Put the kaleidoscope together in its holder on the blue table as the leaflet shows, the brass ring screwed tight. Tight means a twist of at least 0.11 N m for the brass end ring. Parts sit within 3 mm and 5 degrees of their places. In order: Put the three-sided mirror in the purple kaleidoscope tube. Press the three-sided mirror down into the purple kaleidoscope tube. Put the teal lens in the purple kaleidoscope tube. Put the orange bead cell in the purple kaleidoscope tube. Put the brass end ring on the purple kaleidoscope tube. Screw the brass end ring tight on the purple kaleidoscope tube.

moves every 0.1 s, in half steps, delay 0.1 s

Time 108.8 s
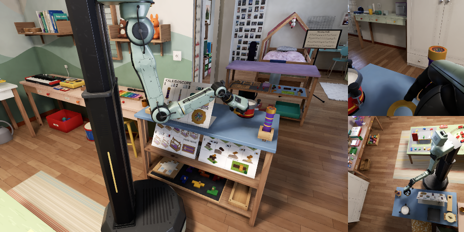C528 R604633515520582554594499467033t519520649i520590650m508554576r486551567e480615473

R544444428498530500500
R546446428498532500500
R546448430498530500500t502517498
R546448430500530500500
R543452436500528500500
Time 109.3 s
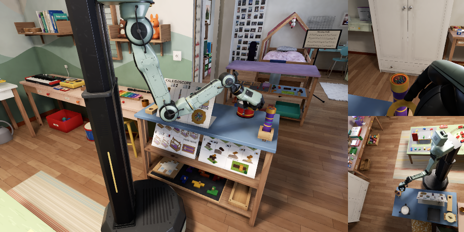C528 R618618495535582546581498442033t520520649i520590650m508554576r486551567e492612474

R539458443498524500500
R534472456498520500500
R529486471498516500500
R522502484498512500500
R515514495
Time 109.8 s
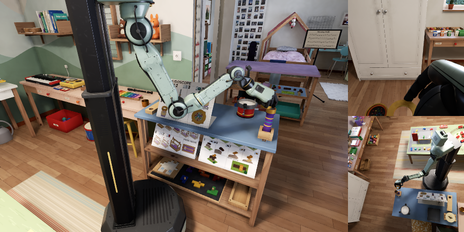C528 R628610483543582538568498427033t520520649i520591650m508554576r486551567e503608473

R508516502500502500500
hold
hold
hold
R511502517497500495500
R526504532493500492500
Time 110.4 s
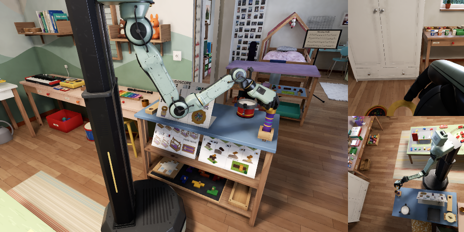C528 R630612483543582537567498426033t520520649i520591650m508554576r486551567e505607474

R534506542491500492500
R533506544490500492500
R527506536491500494500
R517504524495500495500
R506508511491500492500
